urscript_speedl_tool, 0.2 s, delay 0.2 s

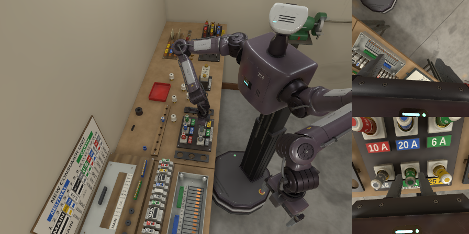R 100 1173 877, 0 100 0, 18 0 98, 34. L 283 779 260, 0 100 0, 43 0 -90, 110. Base. Camera 1249, -4 77 63, 100 5 0

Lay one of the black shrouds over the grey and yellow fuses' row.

speedl(in_tool([-0.001, 0.008, -0.077, -0.01, 0.04, 0.00]), a=5) # right
rq_move(109) # right
speedl(in_tool([0.000, 0.000, 0.000, 0.00, 0.00, 0.00]), a=5) # left
rq_move(0) # left
set_base([0.000, 0.000, 0.00])
